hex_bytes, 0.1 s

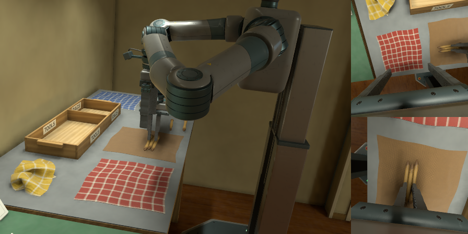R -42 576 1319, 0 100 0, -99 0 14, 19. L -53 376 1027, 0 100 0, 13 0 99, 128. Base. Camera 604, 3 34 94, 99 -10 0

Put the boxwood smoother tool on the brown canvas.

7FB80174A800800800DA4800800800800800800000800800800
